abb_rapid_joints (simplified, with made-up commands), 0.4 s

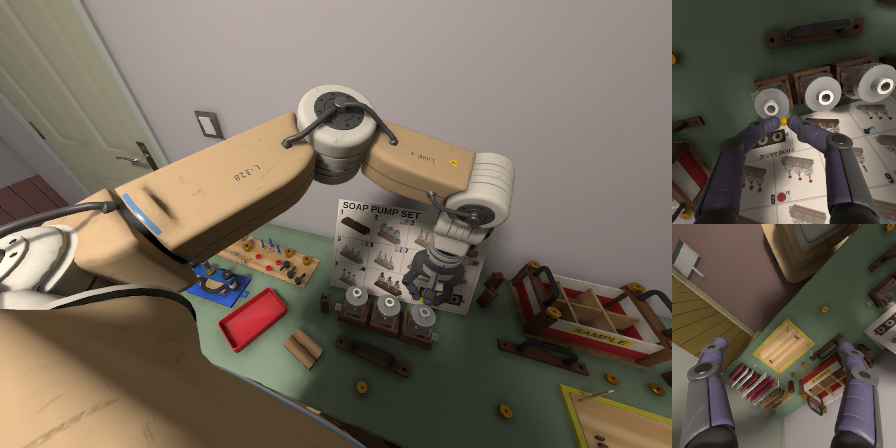R joints 157 46 -123 129 -79 44 104, 282 -316 355, 0 0 -100, 50 87 0, 126, tips 0 -74 146, 0 74 147. L joints 105 -6 -113 73 -71 19 89, 418 57 156, 0 1 -100, -17 99 1, 6, tips 0 11 146, 0 -11 146. Torso joints 465. Base. Head 38 42. Camera 90 49 622, 59 45 -67, 61 -79 0
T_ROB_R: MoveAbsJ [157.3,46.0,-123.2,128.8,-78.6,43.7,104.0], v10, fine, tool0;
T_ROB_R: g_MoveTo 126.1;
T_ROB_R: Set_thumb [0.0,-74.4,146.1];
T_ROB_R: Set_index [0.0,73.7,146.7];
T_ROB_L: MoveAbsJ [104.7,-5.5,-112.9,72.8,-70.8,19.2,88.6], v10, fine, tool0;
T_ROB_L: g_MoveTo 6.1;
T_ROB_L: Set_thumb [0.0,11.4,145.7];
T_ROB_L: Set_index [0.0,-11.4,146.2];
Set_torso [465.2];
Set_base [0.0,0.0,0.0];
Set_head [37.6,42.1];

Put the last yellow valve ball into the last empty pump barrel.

T_ROB_R: MoveAbsJ [157.2,45.9,-123.1,128.8,-78.5,43.7,104.1], v10, fine, tool0;
T_ROB_R: Set_index [0.0,73.6,146.8];
T_ROB_L: MoveAbsJ [102.1,-10.8,-114.7,65.0,-69.6,19.8,86.8], v80, fine, tool0;
T_ROB_L: g_MoveTo 0.0;
T_ROB_L: Set_thumb [0.0,8.8,144.7];
T_ROB_L: Set_index [0.0,-7.0,144.7];
